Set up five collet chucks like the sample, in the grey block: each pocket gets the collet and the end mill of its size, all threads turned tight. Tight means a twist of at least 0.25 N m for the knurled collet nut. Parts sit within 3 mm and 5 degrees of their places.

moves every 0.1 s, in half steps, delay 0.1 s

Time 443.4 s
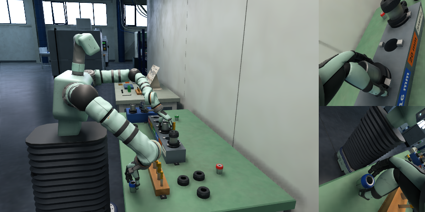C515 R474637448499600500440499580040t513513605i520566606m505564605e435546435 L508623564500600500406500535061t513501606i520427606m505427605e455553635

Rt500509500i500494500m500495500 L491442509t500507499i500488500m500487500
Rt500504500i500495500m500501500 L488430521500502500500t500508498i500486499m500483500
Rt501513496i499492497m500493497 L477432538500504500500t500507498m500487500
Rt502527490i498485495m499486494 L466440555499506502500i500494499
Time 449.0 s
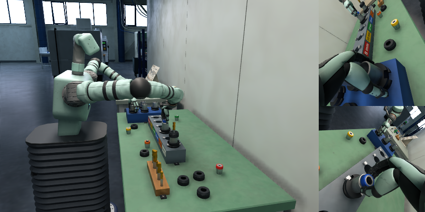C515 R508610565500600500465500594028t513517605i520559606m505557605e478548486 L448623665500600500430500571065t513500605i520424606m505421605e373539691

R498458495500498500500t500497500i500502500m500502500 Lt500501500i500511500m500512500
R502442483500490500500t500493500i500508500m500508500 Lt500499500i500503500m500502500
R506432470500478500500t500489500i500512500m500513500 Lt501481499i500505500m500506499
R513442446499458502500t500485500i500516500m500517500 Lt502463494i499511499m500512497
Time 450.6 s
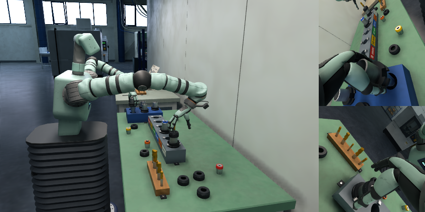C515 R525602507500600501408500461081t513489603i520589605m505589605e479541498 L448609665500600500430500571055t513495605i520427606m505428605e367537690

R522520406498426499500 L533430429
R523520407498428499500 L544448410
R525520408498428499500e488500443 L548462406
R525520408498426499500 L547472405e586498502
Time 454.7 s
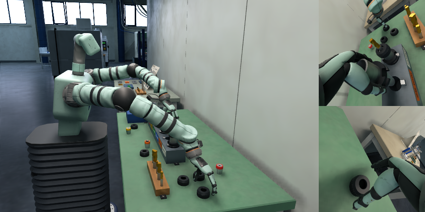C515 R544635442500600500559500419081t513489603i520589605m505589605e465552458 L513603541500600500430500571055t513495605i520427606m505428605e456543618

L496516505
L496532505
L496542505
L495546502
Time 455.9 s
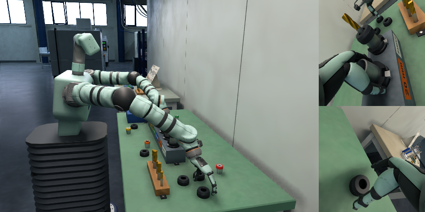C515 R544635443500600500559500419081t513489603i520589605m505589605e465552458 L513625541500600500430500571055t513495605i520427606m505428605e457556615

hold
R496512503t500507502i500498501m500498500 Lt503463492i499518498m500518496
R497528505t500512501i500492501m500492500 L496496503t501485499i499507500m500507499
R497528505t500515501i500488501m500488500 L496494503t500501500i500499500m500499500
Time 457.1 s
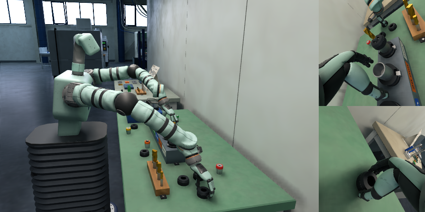C515 R544642443500600500559500419046t513508605i520567606m505567605e467557460 L512608547501600500429501570078t513506604i520414605m505416605e456544623

R496448503t503540487i498481496m499481494 L483474594501492503500t500502500m500498500e478472576
R495416506500498500500t503538488i498480496m500479494 L480486595502492501500
R494390508500496500500t502533491i499482497m500481495 L480494595502492501500t500499500
R493378514500494500500t502528493i499486497m500485496 L481498598501492503500
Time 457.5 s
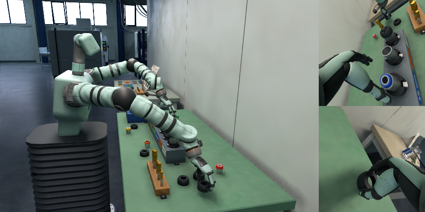C515 R544632443500600500560500420042t513512604i520566605m505567605e464550457 L509602566501600500425501566081t513512603i520411604m505410605e451536640

R490376524502490501500t501521496i499490498m500489497 L481502598499492502500
R487378540501484503500t501516498i499493499m500492498 L481502598500492500500
R483386554499480502500t500512499i499495500m500493499 L481502598502492501500
R475404574500472500500t500509499i499496500m500495499 L483500599502492501500e458498559
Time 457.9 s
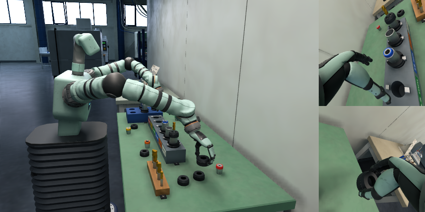C515 R543607449500600500566500425043t513510605i520565605m505566605e457537453 L505603587501600500421501561081t513511603i520411604m505410605e443536657

R470424592500464500500t500508499i499497500 L482500596500492500500e455498556
R466450606500456500500t500512498i500495499m500494498 L483500594499490502500
R463472616501454503500t501518498i499492499m500491498 L482500596501490503500
R463486620501452503500t502526495i499488498m500487497 L482500596502492501500
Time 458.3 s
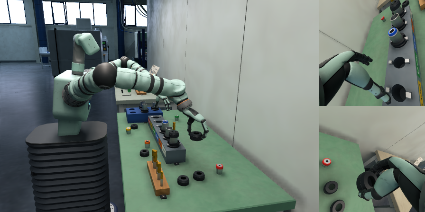C515 R537591468501600500583499445044t513510604i520566605m505566605e450529450 L502603608501600499417501555081t513511603i520411604m505410605e432535670

R463490620502450501500t502527495i499488498 L483500594500492500500
R462490619502452501500 L483500594500492500500
R461490621502452501500t501524495i499489498e517486524 L483500594502492501500
R462490622502452501500t501522496i499490498m500488497e523484531 L483500594502492501500
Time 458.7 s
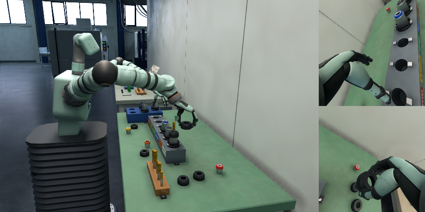C515 R529589494500600499598500478043t513511605i520565605m505566606e450527451 L499604630501600500413501550081t513511603i520411604m505410605e420538680

R463490620500450500500t501520496i499491498m500489497e528490534 L483498594500492500500
R462492619502450501500t501518497i499492499m500490497e531490537 L483498594500492500500
R462492619502452501500t501517497e534492544 L483500594500490500500
R462492619502452501500m500491498e535490551 L483500594502490501500
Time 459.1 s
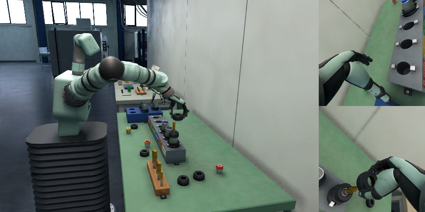C515 R521588520500600499599500515043t513510605i521565605m506566605e455524458 L495604651500600500411501545081t513511603i520411604m505410605e409540687

R462494619502450501500t501518497 L484502592502492501500
R462502617502450501500t501519497m500490498 L484504592500492500500
R463516616502452501500t501520497i498491499 L483508590500492500500
R468540602502458501500m499489497 L484518577502492501500e491510505
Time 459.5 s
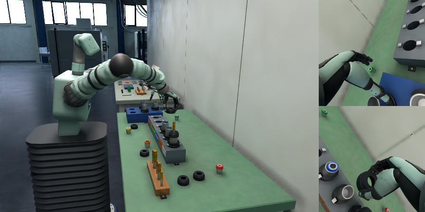C515 R513588546500600499587500549043t513510604i521565605m506566605e463522470 L492605672500600500408500539081t513511603i520411604m505410605e401542690

R474562581502466501500 L488530561502494501500e499510502
R482564549503480499500 L493534532
R490554520503490499500 L498532508
R494530504 L497516496
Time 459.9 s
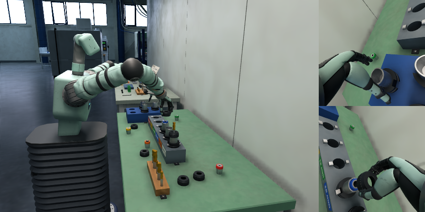C515 R508599564500600499572501569043t513510604i520565605m505566605e471528481 L490612686500600500406500535081t513511603i520411604m505410605e399545691

hold
hold
hold
R498498499
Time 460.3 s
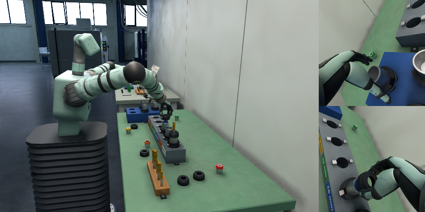C515 R508603565500600500571500570043t513510604i520565605m505566605e473531482 L489615686500600500406500535081t513511603i520411604m505410605e399546691

hold
L500496496
L502496492
hold
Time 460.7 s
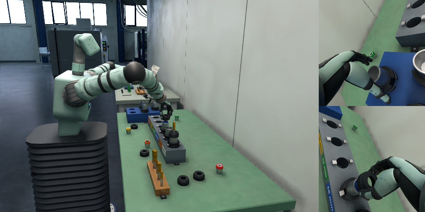C515 R508604565500600500571500570043t513510604i520565605m505566605e473531482 L490615686500600500406500535081t513511603i520411604m505410605e400546691

hold
hold
Re499492506
Re492462525
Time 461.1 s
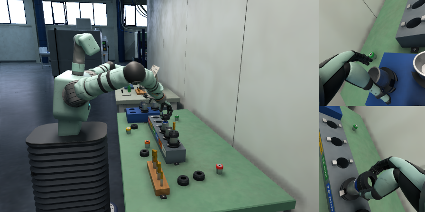C515 R508604565500600500571500570043t513510604i520565605m505566605e473531482 L490615685500600500406500535081t513511603i520411604m505410605e400546691

Re486442542
Re482440549
Re481444553
Re477444560 L499496497
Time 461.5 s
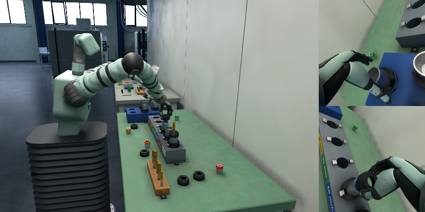C515 R508604565500600500571500570043t513510604i520565605m505566605e470520489 L490615685500600500406500535081t513511603i520411604m505410605e400546691

Re477452565
R497500496e482466556
R497508496e498494528
R497516496e512516503
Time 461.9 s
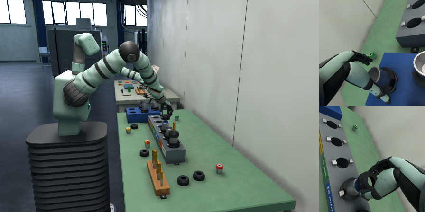C515 R508604565500600500571500570043t513510604i520565605m505566605e465510501 L490615685500600500406500535081t513511603i520411604m505410605e400546691

R497522496e518526495
R497522496
R496518498
R496510498500504500500
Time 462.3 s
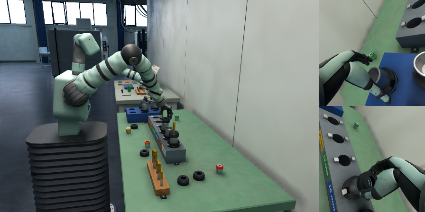C515 R508609565500600500571500570043t513510604i520565605m505566605e468514500 L490615685500600500406500535081t513511603i520411604m505410605e400546691

R497502496500516500500
R497500496502532501500
R497500496502552501500
R497500496500572500500
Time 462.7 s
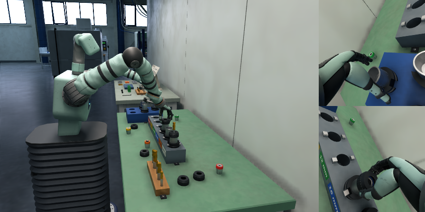C515 R508610565500600500580500561043t513510604i520565605m505566605e469517499 L490615685500600500406500535081t513511603i520411604m505410605e400546691

R497500496498592499500
R497500496498606499500
R497500496500612500500
R496500498500612500500
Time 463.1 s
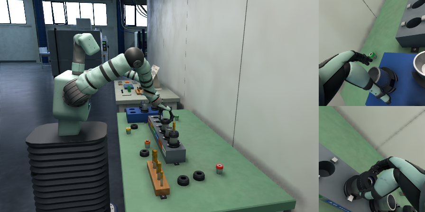C515 R508610565500600500600500498043t513510605i520565606m505566605e469517511 L490615685500600500406500535081t513511603i520411604m505410605e400546691

R495500497497612501500
R495500497499612502500
R495500497500612500500
R494500499500612500500
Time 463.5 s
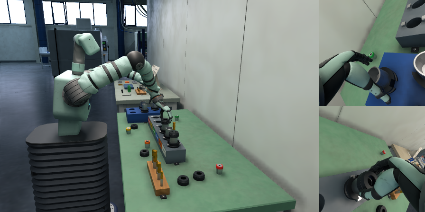C515 R508610565500600500564500423043t513511605i520566606m505566605e469522527 L490615685500600500406500535081t513511603i520411604m505410605e400546691

R494500499500612500500
R496500500500612500500
R495500502500610500500
R495500502502610501500
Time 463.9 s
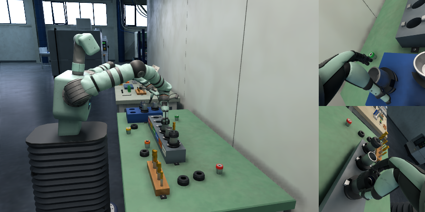C515 R508610564500600500483500401043t513511605i520566606m505567605e470534536 L490615685500600500406500535081t513511603i520411604m505410605e400546691

R495500502502612501500t499519496i499490498
R495500502502612501500t499520496i499489498m500488497
R497500501502610501500t499521496i499488498m500487497
R497500501500610500500
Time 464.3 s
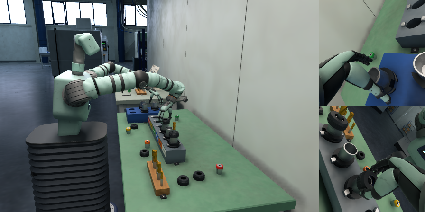C515 R508611565500600500415500448043t514512604i520567605m505567605e473546535 L490615685500600500406500535081t513511603i520411604m505410605e400546691

R496500500500612500500t499520496
R498500499503614499500
R500500500503612499500i498489498m500488497e512474390
R500500500503612499500
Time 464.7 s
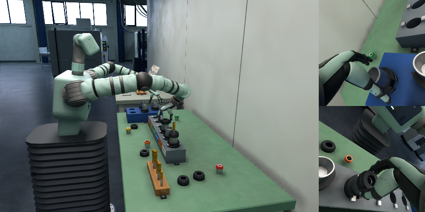C515 R508611565500600499405501530043t514511604i521566605m506567605e479545516 L490615685500600500406500535081t513511603i520411604m505410605e400546691

R500500500503614499500t499520497i498490499
R500498500503614499500
R500498500503612499500
R500500500503612499500e471428481
